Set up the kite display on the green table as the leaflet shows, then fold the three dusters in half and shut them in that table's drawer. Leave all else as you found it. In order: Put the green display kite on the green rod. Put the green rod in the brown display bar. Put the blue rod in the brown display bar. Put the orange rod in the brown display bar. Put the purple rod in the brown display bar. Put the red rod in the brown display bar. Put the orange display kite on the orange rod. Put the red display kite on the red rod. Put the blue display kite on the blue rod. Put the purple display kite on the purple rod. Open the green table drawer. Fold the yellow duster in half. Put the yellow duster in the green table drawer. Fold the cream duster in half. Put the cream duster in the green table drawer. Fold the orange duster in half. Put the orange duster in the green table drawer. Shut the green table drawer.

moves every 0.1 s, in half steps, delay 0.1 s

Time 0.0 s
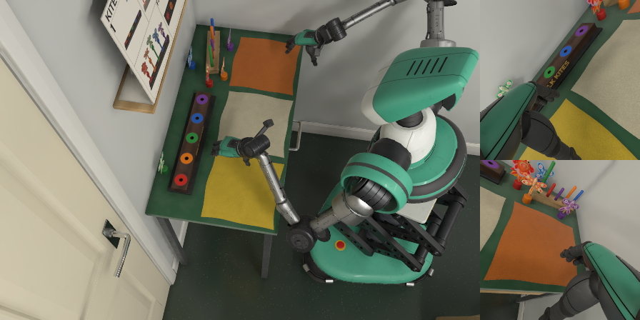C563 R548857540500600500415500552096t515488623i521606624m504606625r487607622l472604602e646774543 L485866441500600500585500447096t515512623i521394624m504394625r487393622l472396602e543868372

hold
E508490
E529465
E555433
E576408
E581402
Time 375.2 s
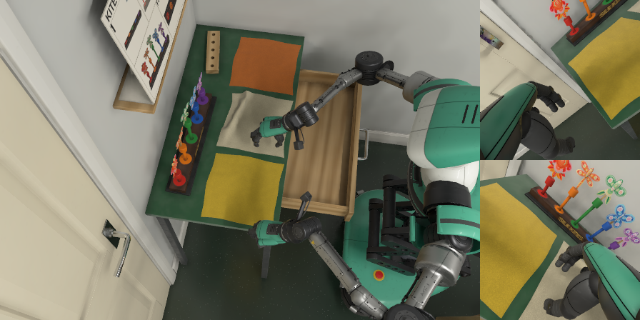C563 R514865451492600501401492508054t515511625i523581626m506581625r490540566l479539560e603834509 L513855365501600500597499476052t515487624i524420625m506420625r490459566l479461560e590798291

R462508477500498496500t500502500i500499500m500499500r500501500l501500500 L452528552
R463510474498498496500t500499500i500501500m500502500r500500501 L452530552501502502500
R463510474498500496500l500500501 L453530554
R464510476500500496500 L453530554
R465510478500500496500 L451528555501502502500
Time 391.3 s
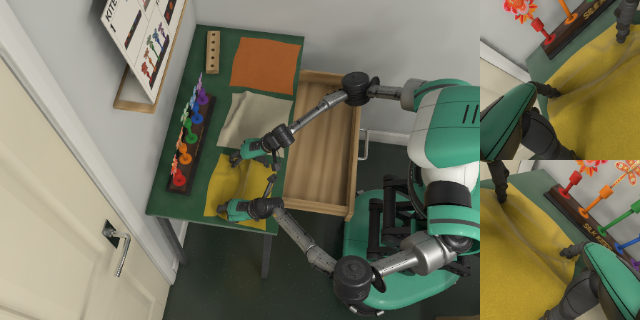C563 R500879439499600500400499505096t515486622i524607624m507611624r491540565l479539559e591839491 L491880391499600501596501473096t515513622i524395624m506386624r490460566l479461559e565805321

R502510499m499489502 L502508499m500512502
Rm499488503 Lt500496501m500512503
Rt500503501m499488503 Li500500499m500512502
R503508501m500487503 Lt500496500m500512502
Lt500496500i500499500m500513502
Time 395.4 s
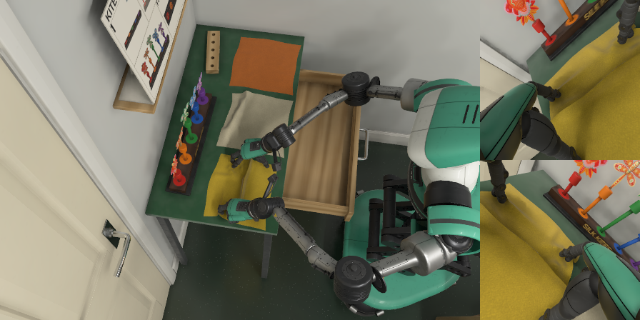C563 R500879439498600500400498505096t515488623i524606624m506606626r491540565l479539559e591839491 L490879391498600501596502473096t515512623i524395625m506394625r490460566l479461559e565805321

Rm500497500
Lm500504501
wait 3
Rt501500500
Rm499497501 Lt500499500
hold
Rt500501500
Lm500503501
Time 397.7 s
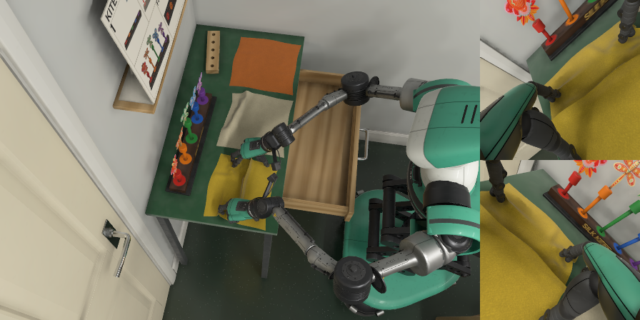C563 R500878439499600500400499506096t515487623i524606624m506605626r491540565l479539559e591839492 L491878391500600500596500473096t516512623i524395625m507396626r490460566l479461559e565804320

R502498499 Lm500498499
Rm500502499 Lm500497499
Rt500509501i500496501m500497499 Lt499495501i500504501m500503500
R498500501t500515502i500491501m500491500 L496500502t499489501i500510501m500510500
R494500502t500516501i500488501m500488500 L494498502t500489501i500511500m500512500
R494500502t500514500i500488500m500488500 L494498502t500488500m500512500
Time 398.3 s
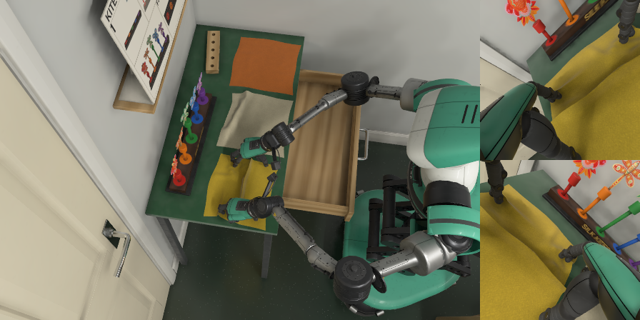C563 R500877439500600500400500506091t515495624i524601625m506602625r491540565l479539559e591838491 L490878391500600500596500473092t515507624i524401626m507399625r490460566l479461559e565804321

R494500502t500510500i500489500m500488500 L494500500t500489500i500507499m500512500
R494500502i500490500m500489500 L492500501t500496500i500499500m500502500
R494500500t500506500i500499500m500498500 L492498501t500493500i500505500m500503500r500499499
R494500500502502499500t500501500i500501500m500499500 L494498502t500497500m500503500r500499500
R494498502t500501500i500499500m500499500 L494498502t500496500m500505500
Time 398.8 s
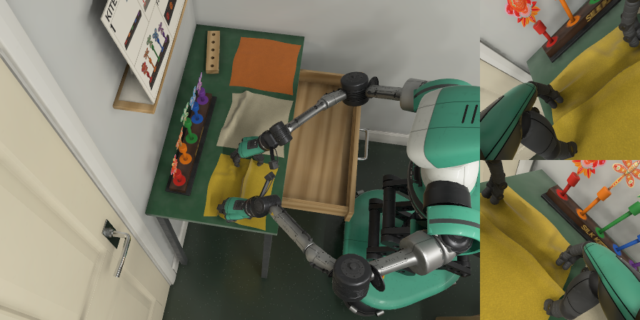C563 R498878439500600500400500506060t515510624i523585626m506585625r491540565l479539559e590838490 L489878391500600500596500473068t515494625i524409626m507412625r490460566l479461559e564805322

R494498502t500508500i500494500m500493500r500500499l500500499 L494500500t500501500i500501500m500501500r500500501
R496500502t500499500i500501500m500499500 L494500500t500491499i500504500m500504499r500500499l500499499
R498504501i500499500m500499500r500500501l500500501 L496504502t500499500i500503500m500502500r500501500l500500501
R500508500m500501500 L500506500t500494500i500504500m500504500r500500499l500499500
R500510500 L502510499t500504500i500501500m500499500r500500501l500500501
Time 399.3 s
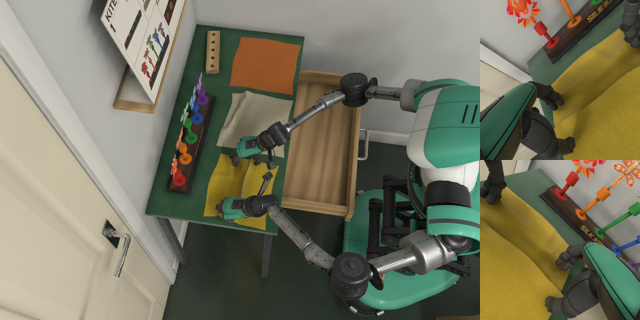C563 R497878440500600501400500507056t515513624i524585626m506583625r491540565l478539559e589837489 L487878392500600500596500473054t515486624i524416625m506417625r490460565l479461559e564805323

R500508500 L500508500t500503500m500499500
L500504500
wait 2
Rm500501500
hold
R500504500 L500502500m500499501
R500506500 L500506500m500498501
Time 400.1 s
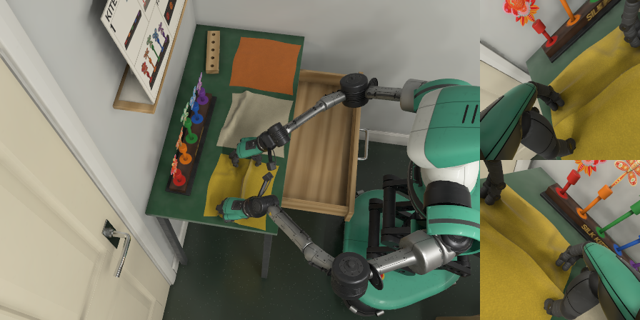C563 R497879440500600501400500507057t515511624i523583626m506583625r491540566l478539560e589838489 L487879392500600500596500473056t515489624i524418625m506418625r490460566l478461560e564806323

hold
R500508500i501499499 L500508500
hold
Lt500502500
R500510500 L500510500
Ri499501501m500501501
hold
Lm499497500
hold
Lm500497501
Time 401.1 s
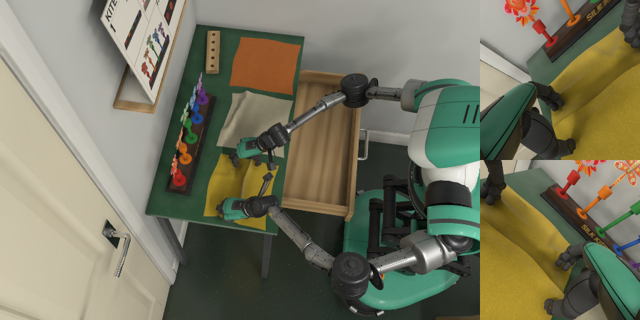C563 R497879440500600501400500506057t515511624i524582625m506583625r491540566l478539560e589838489 L487879392500600500596501473056t515489624i524418625m506418625r490460566l478461560e564806324

Lm500497501
Rt500504500i500496500m501497500 Lt500497500i500504500m500502501
Rt500505500i500495500m500495500 Lt500495500i500505500m500504500
Lm500505500
Ri500495500m500495500 Li500505500
Ri500495500m500495500 Lt500495500i500505500m500505500
Rt500505500m500495500 Li500505500
R503510501t501500500i500495500m500495500 Li500505500m500505500
Ri500494500m500495500 L501512497t501495500i500505500m500505500
Rm500495500 Lm500505500
Ri499494500m500495500 Lt501500500i500506500m500505500
Ri499494500m500494500 L502510499m500505500
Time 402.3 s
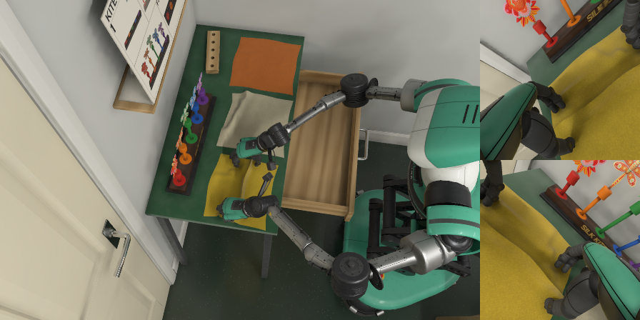C563 R497879440499600500400499506051t515512624i524578626m506578626r491540566l478539560e589838489 L487879392499600501596501473049t515487625i524423626m506423625r490460566l478461560e564806323

Ri499493499m500499499 Li500502500m500505500
Rt500502500i500497499m500499499 L504512498t500499500m500506500
R504512500t500508500i499494499m500496499r500500499l501500499
Rt501513499i499492499m500494499r500500497l501500497 Lt500496500i499504499m500503499
Rt501516498i499490498m500493498 L504510498t500490499i499507499m500506498r500500498l500500498
Rt501515498i499490499m500494499r500500497l501500497 Lt501485498i499509498m500509497r500500497l501500497
R500510500t501512498i499490499m500495499r499500497l501500497 L500510500t501485498i500508499m500508498
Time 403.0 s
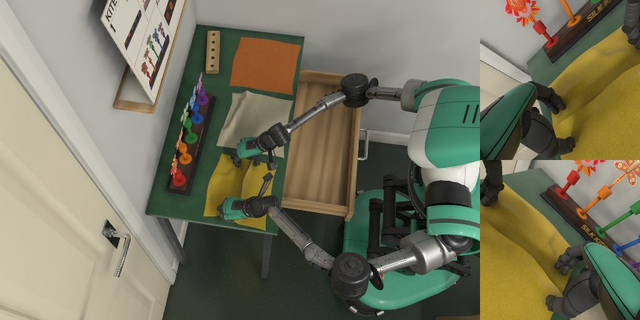C563 R497879440499600500400499507043t515516624i524576625m506572624r491540564l479539558e590838489 L487879392499600501596501473046t515486624i524426625m506425626r490460566l478461560e564806323

Rt501511498i500492499m500496500 L500512500t501488498i500509498m500506499r500500497l501499497
Rt501508499i500491499m500495500r500500497l500500498 Lt500493499i499510499m500505500r500500497
Ri500492499m500496500r500501497l500500498 Lt500495499i499510499m500504500l500500498
R504510500t500505500i499491499m500496500l500500498 Lt500496500i499510499m500504500r500500497l500500498
Rt500505499i499490498m500496499r500501498l500501498 Lt500496499i499511498m500504499l500500498
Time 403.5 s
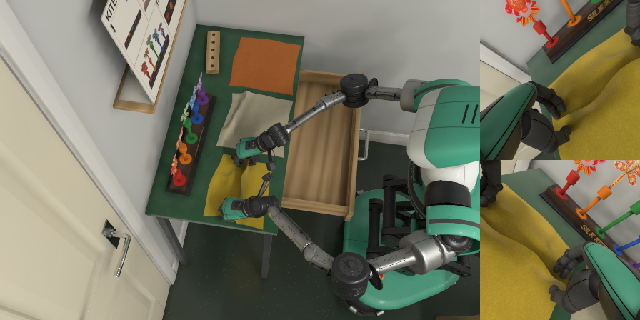C563 R496879440499600500400499507019t516532622i524568625m506564623r490540560l479539554e589838489 L486879392499600501596501473021t516469622i523430625m506436623r490460561l479460555e564806323

Ri499490498m500496499r500501498 Lt500496500i499512498m500504500r500499497l500499498
Rt500504499i499489498m500496500 Lt500496499m500503500l500499498
Rt500504499m500497500l500501499 Li499511498m500503500r500499498l500499498
Rr499501499 Lt500497500i499511498m500503500
Rt500503500i499491498m500497500l500501499 Lt500497500r499499499l500499499
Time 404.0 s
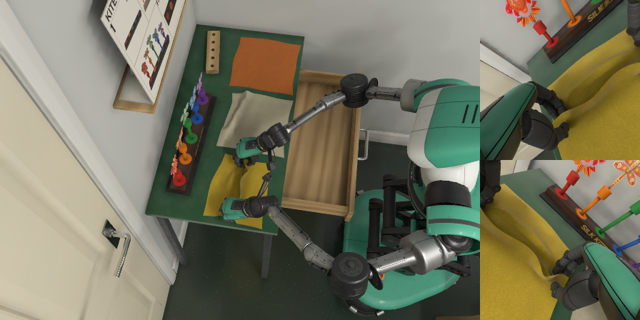C563 R496879440499600500400499507008t517538621i523563625m506558623r490542557l479540552e590838489 L486879392499600501596501473009t516463621i523436625m506442623r490459558l479459552e564806323

R504512500i499491498r500501499l500501499 Lt500497500i499511498m500503500r499499499
Rt500502500r500501499 Lt500497499m500503499
Rt500503499i499491498m500497499 Lt500497499i499511497m500503499r500499499
Rt500503499i499490498 Lt500496499i499511497m500503499
hold
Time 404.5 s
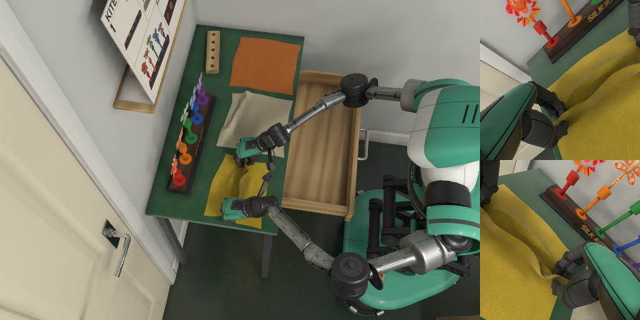C563 R496879440499600500400499507002t517541621i524561625m506555623r490543556l478542551e590838489 L486879392499600501596501474002t516460621i523440626m506446623r490458556l478458551e564806323

Rt500503499
Rt500504499i499491497m500497499 Lt500496499m499504499
Lt500495499i498509498
R504512498 L506510500
R504508498i498492498m499496499 L506508500t500494498i499510497m500504498
R504504498 L506504498m500505499
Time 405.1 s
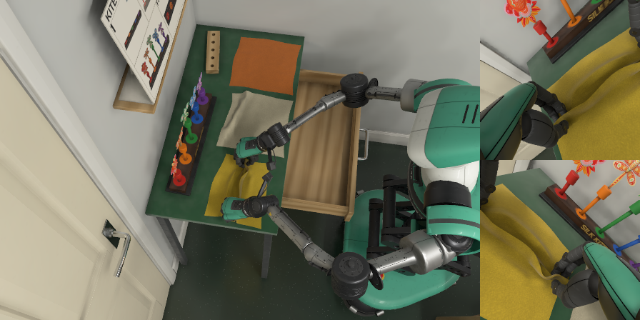C563 R496879440499600500400499507000t517541621i524558625m507554623r490543556l478542551e590838489 L486879392499600501596501474000t516459622i523442626m506447624r490457556l478458551e564806323

R504502498t500505499i498492498 L504502498497500499500i499510497
R504498500i499492498m500496499 L502498499
R504496500 L502494499t500492498
R502494499t500507498i499493498m500496499 L500492500m500506497
R499490498i498493497m500495498 L500490500i498507497
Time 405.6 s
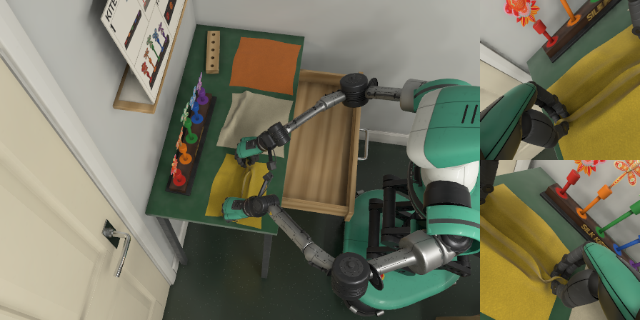C563 R497879440500600501400500507000t517540622i524555625m506553624r490543556l478542551e590838489 L487879392499600500596500474000t516461622i524447625m506447625r490457556l478458551e564806323

R500488500i498493497 L500488500t500491497
R500486500t500508497i498492497 L500486500t500490497m500507497
R500480500 L501482502
R500474500 L500476500
R500470500 L500468500i498508498
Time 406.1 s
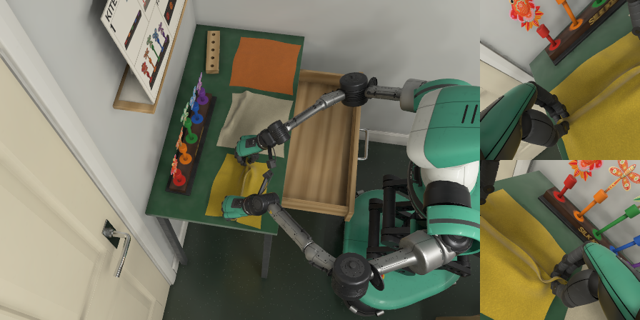C563 R497874440500600501400500507000t517540622i523554625m506553624r490543556l478542551e589837489 L487875392499600500596500474000t517461623i524447625m507447625r490457556l478458551e564804323

R500464500 L502464499
R502460499 L503460501
R502454499 L500456500t500488496i499509497m499507497
R500454500 L500452500e504476498
R500454500 L499452498
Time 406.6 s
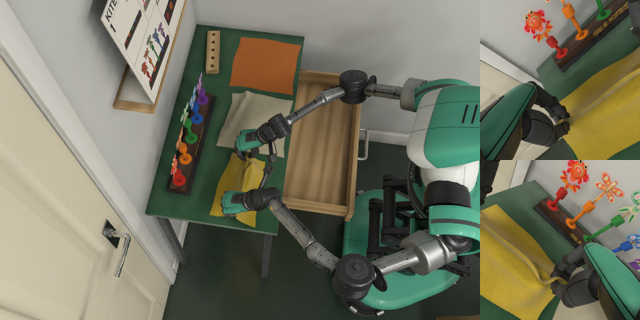C563 R497865440500600501400500507000t517540622i523554625m506553624r490543556l478542551e588833490 L487865392499600500596501473000t516462624i523447626m507448625r490457556l478458551e565801321

R500454500 L500452500
R502452499 L500454500m499508496
R500454500 L502456499i497508497
R501462502e494478502 L502462499
R501468502 L500468500
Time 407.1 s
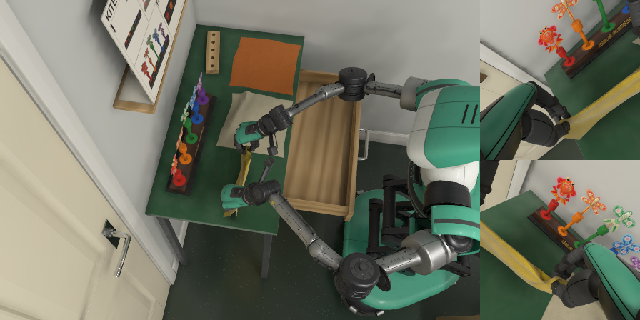C563 R497852440500600501400500507000t517540622i523554625m506553624r490543556l478542551e586828489 L487852392499600500596501474000t517462624i524448626m507448625r490457556l478458551e566796321

R501478502 L500478500
R500486500 L501484502
R500494500
hold
R502498499
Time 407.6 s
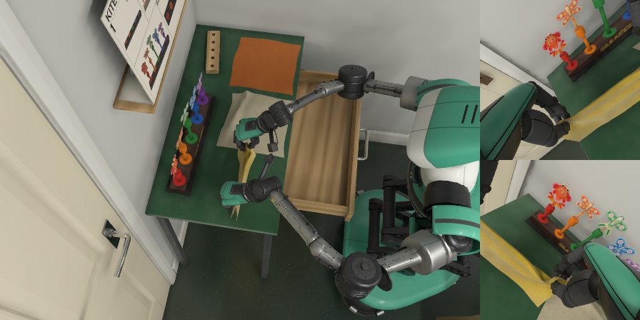C563 R497848440500600501400500507000t517540622i523554625m506553624r490543556l478542551e585825489 L487848392500600500596500473000t517462624i524448626m507449625r490457556l478458551e566794321

hold
hold
R500500500
hold
hold
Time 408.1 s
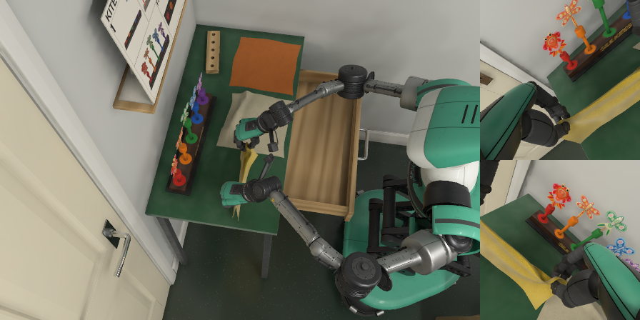C563 R497848440500600501400500507000t517540622i523554625m506553624r490543556l478542551e585825489 L487848392500600500596500473000t517462624i524448626m507449625r490457556l478458551e566794321

hold
hold
hold
hold
hold
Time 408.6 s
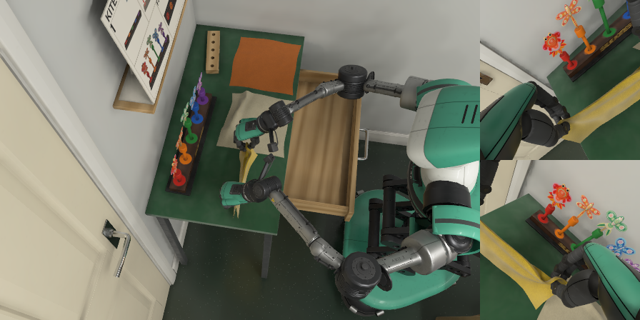C563 R497848440500600501400500507000t517540622i523554625m506553624r490543556l478542551e585825489 L487848392500600500596500473000t517462624i524448626m507449625r490457556l478458551e566794321

hold
hold
hold
hold
hold
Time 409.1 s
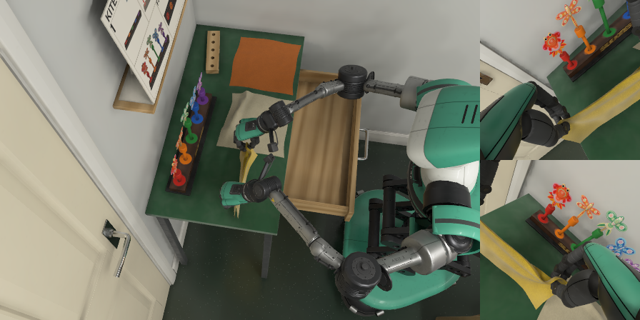C563 R497848440500600501400500507000t517540622i523554625m506553624r490543556l478542551e585825489 L487848392500600500596500473000t517462624i524448626m507449625r490457556l478458551e566794321

hold
hold
R513500510499500503500 L512498508501500502500
R527498519500500504500 L527498519502500504500e506490493
R544498534501498508500 L545498531503500507500e506486493
R553496541500498511500 L557496539502500510500
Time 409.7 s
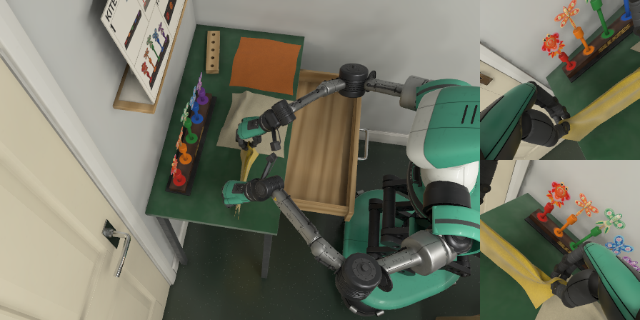C563 R499848442499600500400499507000t517540622i523554625m506553624r490543556l478542551e587826492 L489848394498600500596502474000t517462624i524448626m507449625r490457556l478458551e567794320

R559498545499500509500 L562498541502500510500
R559498545499500509500 L561498544504500509500
R560498547500500511500 L561500542504500509500
R560498547500500511500 L561498544504500509500
R560498547499500509500 L561498544502500510500e497486514
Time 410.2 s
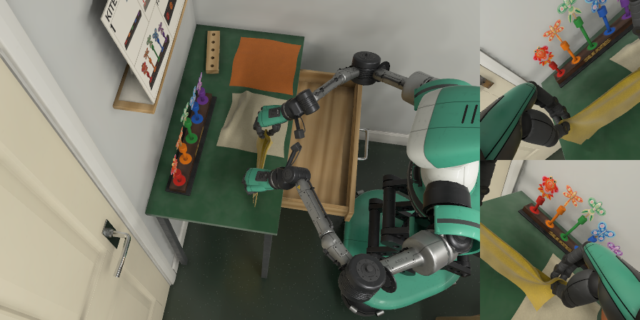C563 R514847453488599501401488506000t517540622i523554625m506553624r490543556l478542551e601831509 L505847405489599503596511474000t517462624i524448626m507448625r490457556l478458551e568791319

R559502545501498508500e572492555 L561500544502500510500
R558510546501500513500e580488554 L561510542503500512500
R557518544502500514500 L558520541503500514500
R557526544502500514500 L559526543503500514500
R555524544500500515500 L559524543503500514500
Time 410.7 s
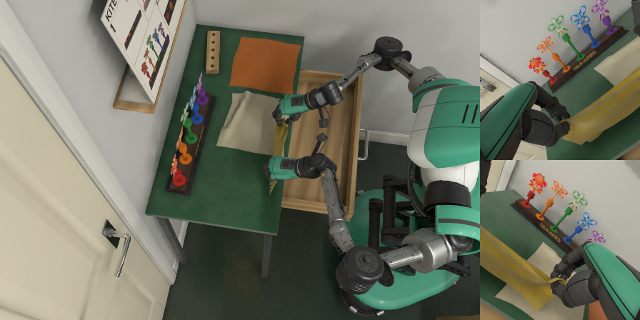C563 R529849465477597501403477506000t517540622i523554625m506553624r490543556l478542551e621830523 L520849416478597506594522474000t517462624i524448626m507448625r490457556l478458551e566790324

R554526543499500513500 L558524541504500516500
R551530535501500513500 L552530537505500513500e484514545
R536546520 L537546522503500507500e487518536
R519564505 L519564505e489528520
R510572498500500500500 L510572498e490536513
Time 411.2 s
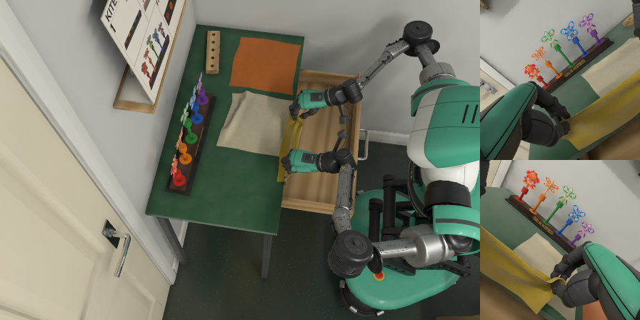C563 R542857474466594502406466505000t517540622i523554625m506553624r490543556l478542551e644821531 L534857426467594509591534476000t517462624i524448626m507448625r490457556l478458551e562794335

R510570498 L509570496e492536516
R511556500 L510558498
R508540499 L508540499
R504520498 L504520498
hold
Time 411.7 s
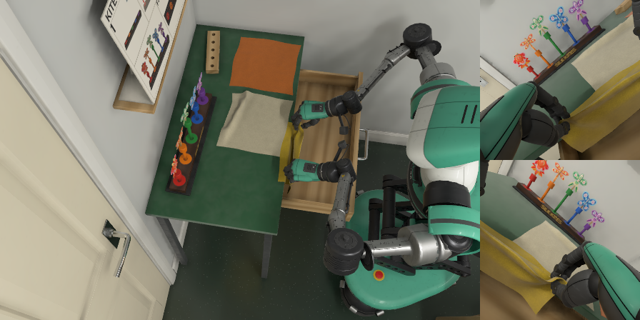C563 R545873474466594502406466505000t517540622i523554625m506553624r490543556l478542551e646824530 L536873426467594509591534476000t517462624i524448626m507448625r490457556l478458551e560802338

hold
hold
hold
hold
hold
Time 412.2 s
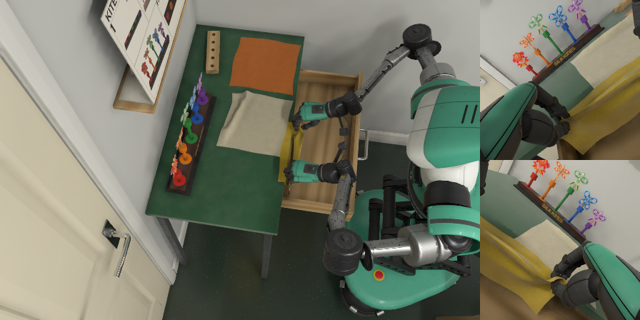C563 R545874474466594502406466505000t517540622i523554625m506553624r490543556l478542551e646825530 L536874425467594509591534476000t517462624i524448626m507448625r490457556l478458551e560803338

hold
R500500500
hold
hold
hold
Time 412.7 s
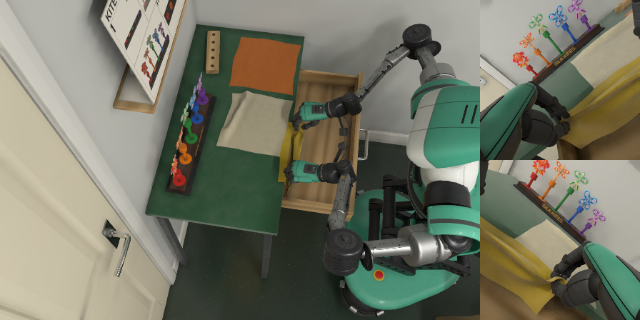C563 R545874474466594502406466505000t517540622i523554625m506553624r490543556l478542551e646825530 L536874425467594509591534476000t517462624i524448626m507448625r490457556l478458551e560803338

hold
hold
hold
hold
R502506499 L503506501
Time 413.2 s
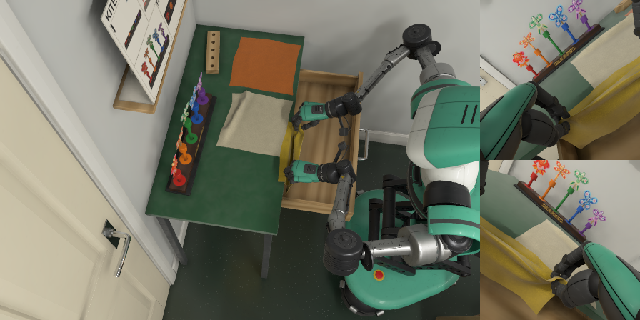C563 R545874474466594502406466505000t517540622i523554625m506553624r490543556l478542551e646825530 L536874425467594509591534476000t517462624i524448626m507448625r490457556l478458551e560803338

R504514498 L504514500
R506524500 L508524499501502502500
R511530500 L510530498
R514530498 L514530498e497514510
R518526497 L518526497e498510512
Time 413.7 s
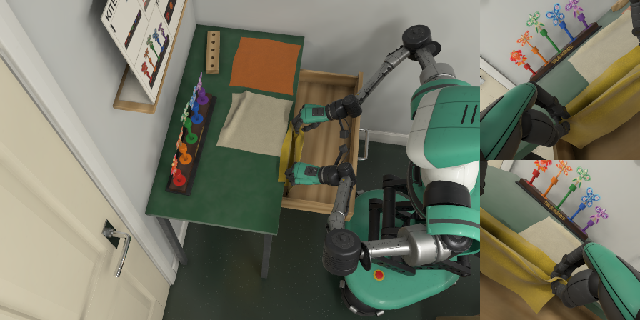C563 R546878474466594502406466505000t517540622i523554625m506553624r490543556l478542551e646826530 L537878425467594509591534475000t517462624i524448626m507448625r490457556l478458551e560806339

R524520495 L526520496
R528516495 L530516494
R532514493 L532514493
R532516493 L532514493
R531518496 L531516496
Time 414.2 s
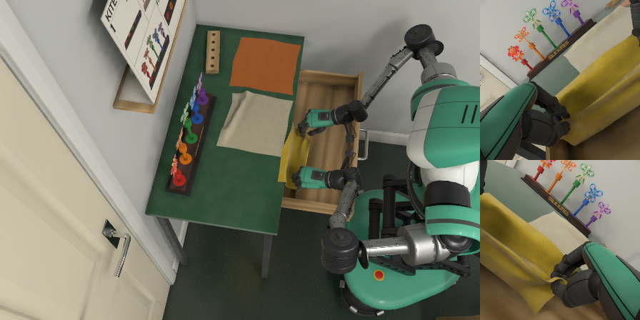C563 R553885472466594502406466505000t517540622i523554625m506553624r490543556l478542551e649825530 L544885424467594509590535475000t517462624i524448626m507448625r490457556l478458551e559809341

R528520495 L528518495e500514511
R526520496 L528522495e499512513
R526522496 L526524496e499514513
R526524496 L524524496
R526524494 L524522495
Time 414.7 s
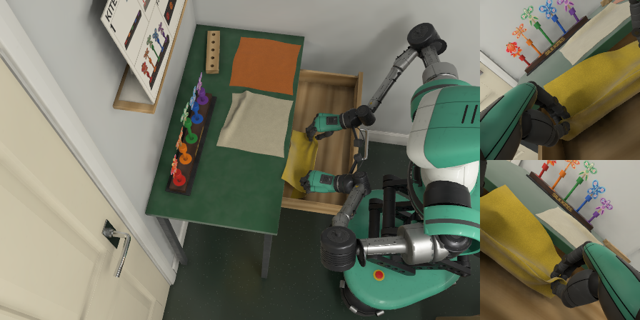C563 R560890471466594502406466505000t517540622i523554625m506553624r490543556l478542551e652824531 L552890423467594509590535475000t517462624i524448626m507448625r490457556l478458551e559813344

R526524496 L526524496
R524524496 L526524496
R524524496 L524524496
R524524495 L524524495
R520520496 L520518496
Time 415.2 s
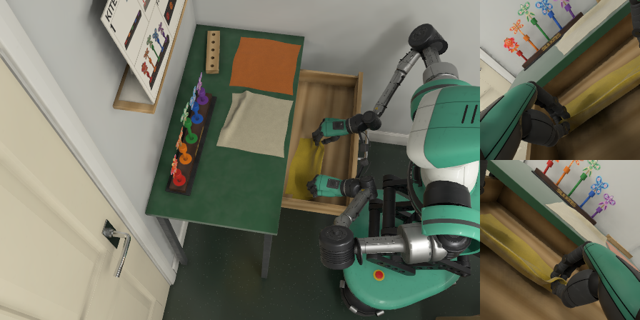C563 R566896470466594502406466505000t517540622i523554625m506553624r490543556l478542551e653825530 L558896422467594509590535475000t517462624i524448626m507448625r490457556l478458551e560819346

R514514497 L514514497e502506510
R508506499
R504502498 L502502499
hold
hold
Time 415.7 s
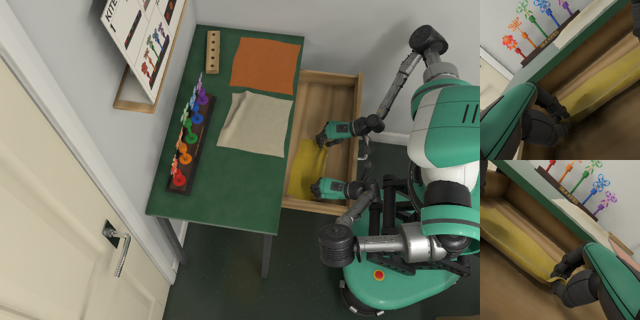C563 R570900469466594502406466505000t517540622i523554625m506553624r490543556l478542551e654825530 L561900421467594509590534475000t517462624i524447626m507448625r490457556l478458551e560821348

R500498500501500502500
hold
R504502500 L504502500
R508506499 L508504499
R510508498 L510506498
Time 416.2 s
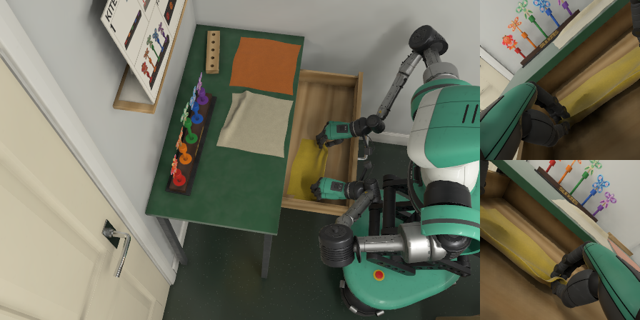C563 R570900469465594502406465505000t517540622i523554625m506553624r490543556l478542551e654826530 L562900421467594509590534475000t517462624i524448626m507448625r490457556l478458551e560822348

R508508499 L510508498502500499500
R508506499500502500500 L510508498
R508504499 L507506497
hold
hold
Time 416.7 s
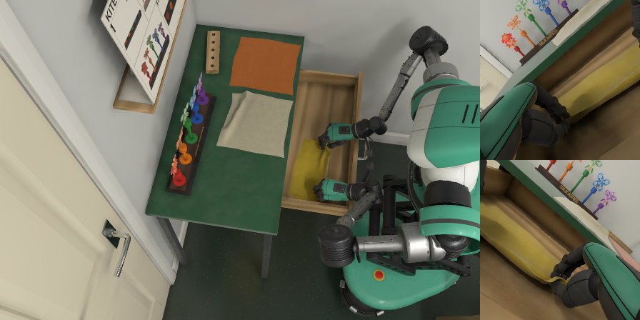C563 R572902469465594502406465506000t517540622i523554625m506553624r490543556l478542551e655826530 L564902420467594510591534475000t517462624i524448626m507448625r490457556l478458551e560824349

hold
R500500500t500506498i499495498m500497498r500500501l500500501 Lt500489496i498507497m499505497
Rt499496501i500504500m500506500r500499502l501499503 Lt499500499i500496499m499495499r500501504l501502502
Rt498484502i500516500m500517501r500498506l501498507 Lt498514500i500484500m499482500r500502508l501502506
Rt498479502m500520501r500497507l501498505 Lt498520501i500481500m499482500r500501506
Rt499483501i500516500m500516501r500499507l500499503 Lt499518501i500482500m500482500l500501503
Ri500509500l500500502 Lm500491500r500500502l500500502
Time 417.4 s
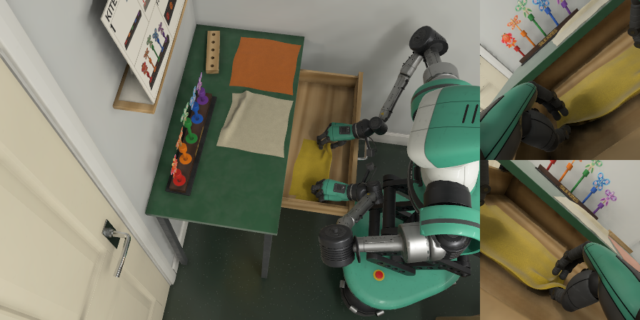C563 R573902469466594502406465506025t515527624i523566625m506567625r490541561l479540556e655826530 L564902420467594510591534475023t515472624i524435626m506434625r490459562l479460556e560824349

Rr500500502 Lr500500502
Rr500500501l500500502 Lr500500502l500500502
Rr500500501 Lr500500502
hold
Rl501500501 Lr500501501l500500501
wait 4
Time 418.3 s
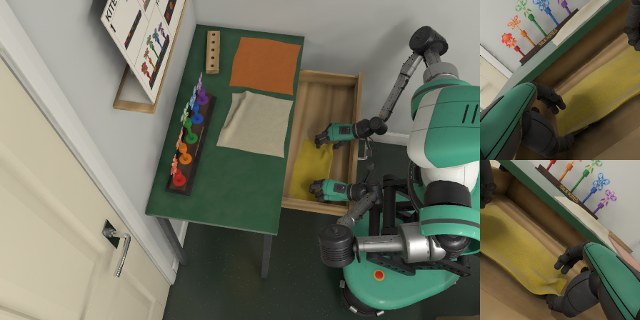C563 R573902469466594502406465506042t515519624i524575625m506575625r490540566l479539560e655826530 L564902420467594510591534475042t515482624i524425625m506425625r490460566l478461559e560824349

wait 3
Rt500495500i500505500m500505500 L501498502t500505500i500494500m500494500
R500498500t500489500i500511500m500511500 L501498502499500498500t500511500i500489500m500489500
R500496500501500497500t500484500i500515500m500515500 L500496500t500515500i500484500m500484500
Ri500512500m500512500 L499496498499500498500t500512500
R502496499 L502496499i500494500
R502496499499500498500i500502500 L502496499499500498500
